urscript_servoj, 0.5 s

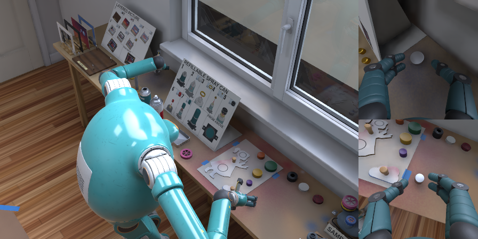R joints 9 75 -29 137 20 -43 123, 395 -253 71, 67 29 -68, 56 -80 20, 41, tips 0 -30 146, 12 28 147, -12 29 147. L joints 7 64 8 81 19 -67 153, 390 771 69, 23 70 -67, 89 -43 -14, 54, tips 0 36 146, 12 -35 147, -12 -35 147. Torso joints 464. Base. Camera -293 -1191 1562, 28 68 -68, 92 -39 -1
servoj([0.1498, 1.3062, -0.4976, 2.3876, 0.3558, -0.7583, 2.1511]) # right
rq_move(172) # right
set_thumb([0.000, -0.030, 0.146]) # right
set_index([0.012, 0.028, 0.147]) # right
set_middle([-0.012, 0.029, 0.147]) # right
servoj([0.1192, 1.1164, 0.1310, 1.4186, 0.3265, -1.1777, 2.6639]) # left
rq_move(146) # left
set_thumb([0.000, 0.036, 0.146]) # left
set_index([0.012, -0.035, 0.147]) # left
set_middle([-0.012, -0.035, 0.147]) # left
set_torso([0.464])
set_base([0.000, 0.000, 0.0000])

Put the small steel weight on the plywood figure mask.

servoj([0.1407, 1.2976, -0.4985, 2.3699, 0.3401, -0.7330, 2.1450]) # right
set_thumb([0.000, -0.029, 0.146]) # right
servoj([0.1208, 1.1160, 0.1299, 1.4176, 0.3258, -1.1786, 2.6637]) # left
set_base([0.000, 0.000, -0.0001])
